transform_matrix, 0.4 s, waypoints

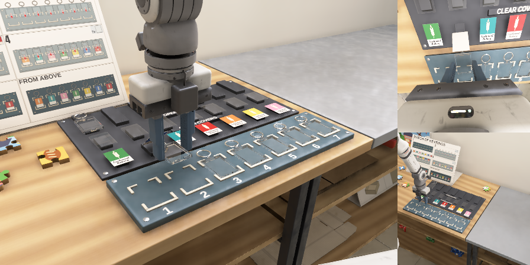R 472 113 35, 3 -2 -100, 36 -93 3, 39. Camera 0 197 317, 85 -23 -47, -24 -97 2
matrix: 0.931 0.365 0.030 0.472 0.366 -0.931 -0.016 0.113 0.022 0.026 -0.999 0.035; gripper: 0.039

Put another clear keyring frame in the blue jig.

matrix: 0.931 0.365 0.030 0.435 0.366 -0.931 -0.015 0.100 0.022 0.025 -0.999 0.023; gripper: 0.037
